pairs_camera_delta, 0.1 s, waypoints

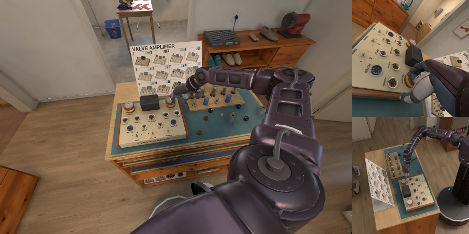R 18 -73 669, 0 60 80, -96 -22 16, 44, tips 13 11 105, 20 68 105, 5 67 105, -8 33 55, -18 33 50. Base. Head -35 53. Camera 612, 0 -61 -79

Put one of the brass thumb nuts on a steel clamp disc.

position x=+35 y=+40 z=-9 rotation rx=-0.6 ry=-2.2 rz=-2.8 grip=-5 thumb thumb_x=+0 thumb_y=+4 thumb_z=+0 index index_x=+0 index_y=-2 index_z=+0 middle middle_x=+0 middle_y=-2 middle_z=+0 ring ring_x=+0 ring_y=+1 ring_z=+0 little little_x=+0 little_y=-1 little_z=+0 | base forward=+0 left=+1 turn_left=+0.1 | head pan=+0.4 tilt=+0.0
